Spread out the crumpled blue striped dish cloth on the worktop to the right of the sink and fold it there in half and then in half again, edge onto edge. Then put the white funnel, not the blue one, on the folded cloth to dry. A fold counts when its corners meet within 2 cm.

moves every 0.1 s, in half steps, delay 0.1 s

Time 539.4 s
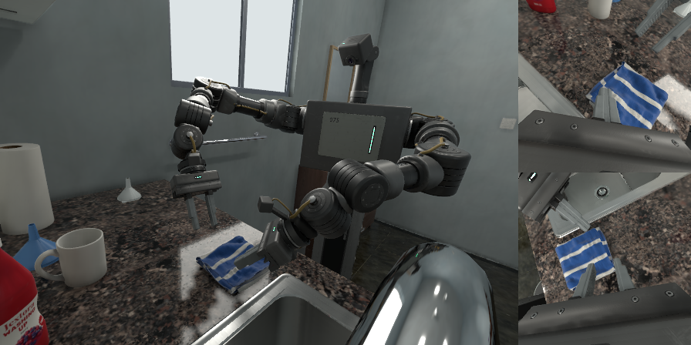C517 R477573381533582453418500443033e456499476 L498583364427567513518501598000e604529384

hold
hold
hold
hold
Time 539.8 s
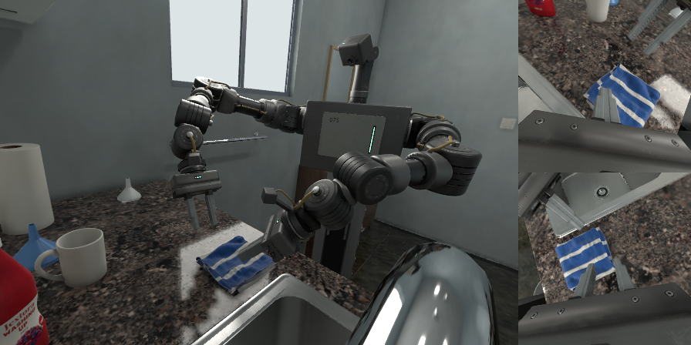C517 R477574381533582453418500443033e456499476 L499580365427567513518500598000e607527382

R490498510500506500500 L518494498500496500518
R479496524499514502503 L538486495501492498536
R462494541497524501500 L567474488501488498500
R450492555496532499500 L587464487499486497540e595502461
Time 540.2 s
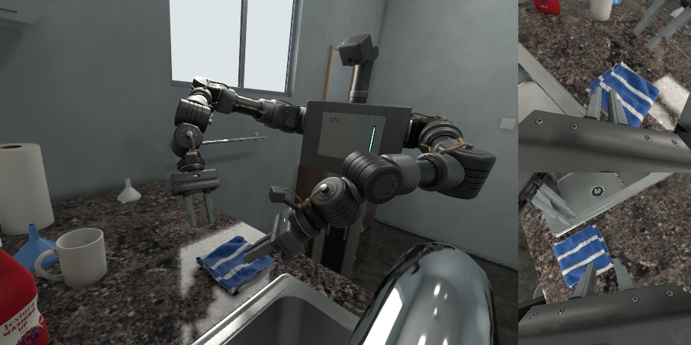C517 R474573384529582451414500448036e454499479 L504579365427568511514500599020e612527380

R440494566494538501500 L602460483499484497527
R439494567496538502500 L603460484501484496524
R439496567497538501500e477500582 L601462485501484496500
R438494564497538501500 L593464484501486496500
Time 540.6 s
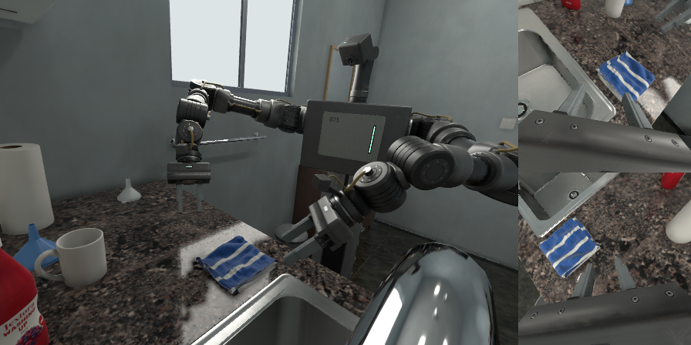C517 R462572397515580442404498473036e447500496 L525570361428569502503500600066e633527372

R438494564496538502503 L571474488501490496500
R437494566496538502500 L545482492501492498500
R436494568496538502500 L519492496
R436496568497538501500
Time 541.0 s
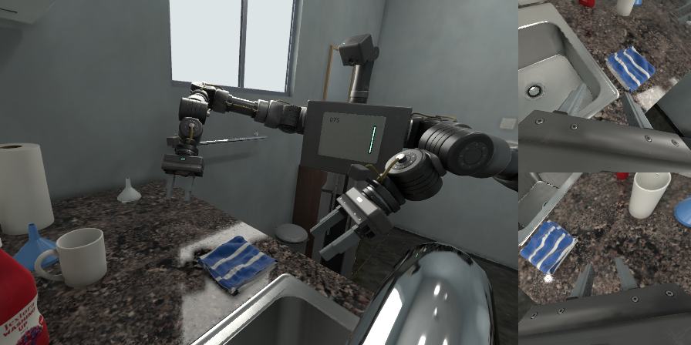C517 R449571411497578438400497500039e444501512 L538565359429570496495500600066e647524370

R437496566497538501500
R437494566496538502500e500508563
R438494569496538502500
R439494570496538502503
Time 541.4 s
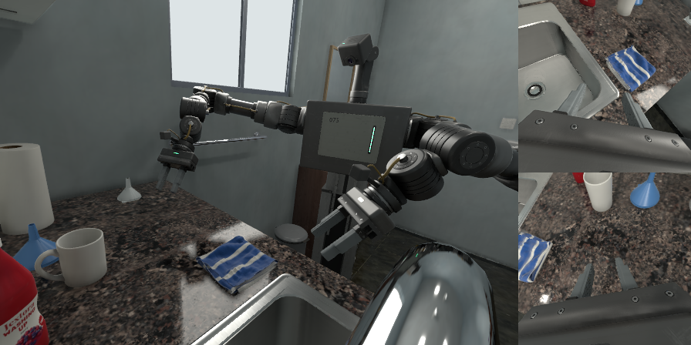C517 R436570425480576439404496527039e443503526 L538566359429570497495500600066e648524370

R439494570497538501500
R438494569497538501500
R438494569496538502500
R439494570496538502500
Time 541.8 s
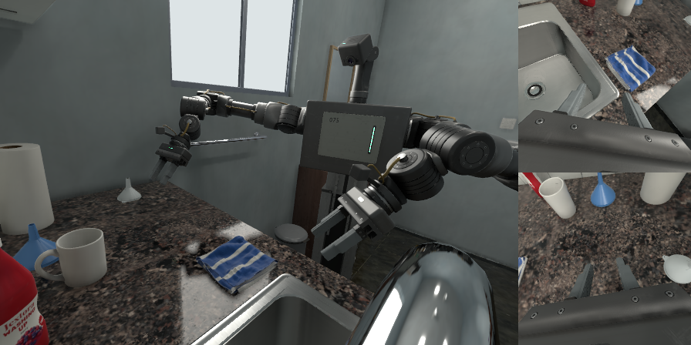C517 R423568440463575445415497552042e444507538 L538565359429570497495500600066e648524370

R439494570496538502500
R438494572496538502503
R438496572496538502500
R438502569497538501500
